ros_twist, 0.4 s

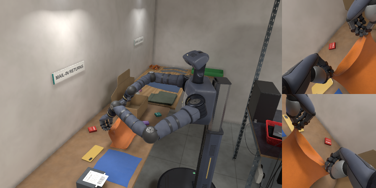R 594 -27 936, -9 -1 -100, 99 12 -9, 0, tips 16 43 122, 22 56 125, 4 55 124, -12 51 122, -27 53 110. L 638 163 935, -8 4 -100, -88 47 9, 0, tips 14 -41 124, 22 -49 125, 5 -48 126, -13 -47 121, -28 -49 110. Base. Camera 293 1336 1742, 10 -91 -41, -99 -12 3

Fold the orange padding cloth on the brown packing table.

right_twist: {linear: {x: 0.005, y: -0.002, z: -0.019}, angular: {x: 0.00, y: 0.00, z: 0.00}}
right_gripper: {position: 0.000}
right_thumb: {thumb_x: 0.000, thumb_y: 0.000, thumb_z: 0.000}
right_index: {index_x: 0.000, index_y: 0.000, index_z: 0.000}
right_middle: {middle_x: 0.000, middle_y: 0.000, middle_z: 0.000}
right_ring: {ring_x: 0.000, ring_y: 0.000, ring_z: 0.000}
right_little: {little_x: 0.000, little_y: 0.000, little_z: 0.000}
left_twist: {linear: {x: 0.005, y: -0.001, z: -0.018}, angular: {x: 0.00, y: 0.00, z: 0.00}}
left_gripper: {position: 0.000}
left_thumb: {thumb_x: 0.000, thumb_y: 0.000, thumb_z: 0.000}
left_index: {index_x: 0.000, index_y: 0.000, index_z: 0.000}
left_middle: {middle_x: 0.000, middle_y: 0.000, middle_z: 0.000}
left_ring: {ring_x: 0.000, ring_y: 0.000, ring_z: 0.000}
left_little: {little_x: 0.000, little_y: 0.000, little_z: 0.000}
cmd_vel: {linear: {x: 0.000, y: 0.000}, angular: {z: 0.000}}
